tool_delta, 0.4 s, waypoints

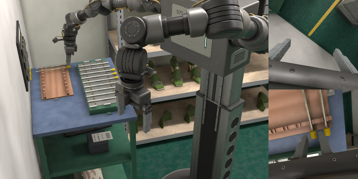R -420 1046 1955, -17 98 -4, -25 0 97, 27. L -17 691 908, 0 100 0, 66 0 -75, 110. Base. Camera 1105, -1 54 84, 100 2 0

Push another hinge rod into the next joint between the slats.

R495500529500500501500 L500500500 B500500500
